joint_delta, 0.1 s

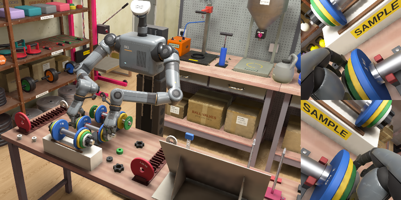R joints 39 33 -50 97 28 -85 63, 595 -92 86, -21 0 -98, 97 -11 -21, 41, tips 17 7 124, 27 85 125, 6 45 64, -14 43 57. L joints 33 35 -43 101 26 -88 59, 585 143 88, -22 2 -98, -96 -16 21, 40, tips 17 -11 124, 27 -90 126, 6 -45 63, -14 -43 56. Torso joints 676. Base. Camera 1702 997 972, -79 -44 -43, -50 86 5

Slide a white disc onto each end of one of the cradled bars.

R498501500503499500501486t500501500i500501500m500500500r500500500 L499500500502499500501486t500501500i500501500m500500500r500500500 B500500500
